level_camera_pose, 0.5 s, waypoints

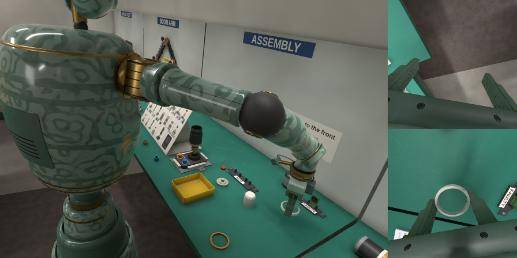R 354 543 599, 0 100 1, 51 -1 86, 57. L -489 443 1256, -1 100 0, -99 -1 10, 110. Base. Camera 623, 3 44 90, 100 -8 0
R588636400500600501551499586057 L378611564499600500401499510110 B500500500

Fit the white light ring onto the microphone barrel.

R570605419500600500495500600052
